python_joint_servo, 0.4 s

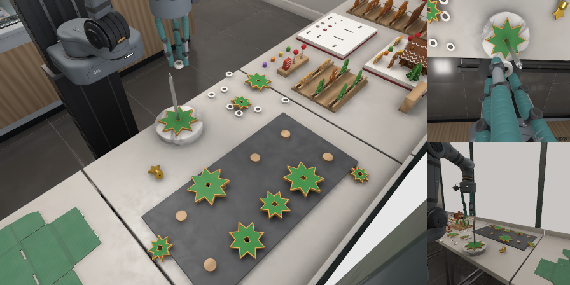R joints -13 -2 -2 102 -28 95 -59, 465 110 253, 0 0 -100, 71 -70 0, 30. Torso joints 712. Base. Camera 1048 -295 725, -48 42 -77, 69 72 -3
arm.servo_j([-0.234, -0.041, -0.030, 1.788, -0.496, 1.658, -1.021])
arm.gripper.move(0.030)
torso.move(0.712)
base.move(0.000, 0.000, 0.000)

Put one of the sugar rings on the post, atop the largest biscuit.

arm.servo_j([-0.152, -0.024, -0.075, 1.873, -0.436, 1.597, -1.096])
arm.gripper.move(0.027)
